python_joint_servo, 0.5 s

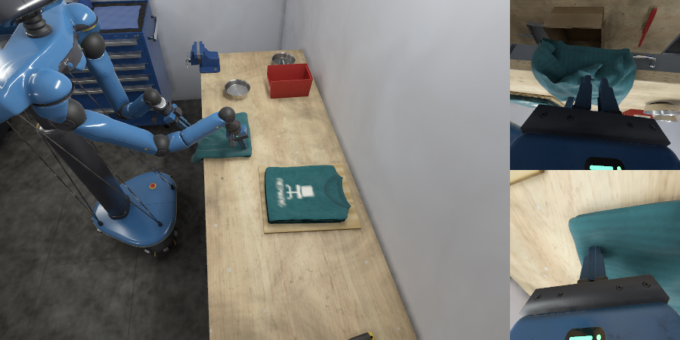R joints -12 38 74 -4 -94 -77, 702 -98 904, 33 -1 -94, -94 3 -33, 0. L joints -37 -2 136 -15 -102 19, 428 27 940, 56 -10 -82, 17 99 0, 17. Torso joints 627. Base. Camera 597 -1021 1991, 10 57 -81, 99 -14 3
right.servo_j([-0.213, 0.670, 1.289, -0.077, -1.633, -1.345])
right.gripper.move(0.000)
left.servo_j([-0.643, -0.030, 2.379, -0.270, -1.788, 0.338])
left.gripper.move(0.017)
torso.move(0.627)
base.move(0.000, 0.000, 0.000)

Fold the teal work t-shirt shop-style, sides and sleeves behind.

right.servo_j([-0.213, 0.670, 1.284, -0.076, -1.630, -1.345])
left.servo_j([-0.723, -0.267, 2.348, -0.384, -1.366, 0.478])
left.gripper.move(0.034)
